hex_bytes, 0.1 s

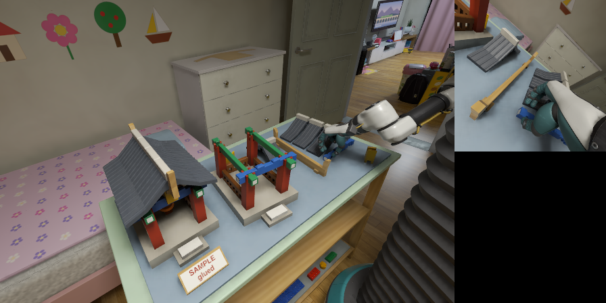R 354 491 709, -5 100 7, -58 -9 81, 29, tips 15 25 124, 23 68 125, 6 69 125, -10 40 66, -22 40 59. Base. Camera 545, -4 55 84, 100 7 0

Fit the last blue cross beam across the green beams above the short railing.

8057F5842800800800B3B800800800800800800800800800800800800800800800800800800
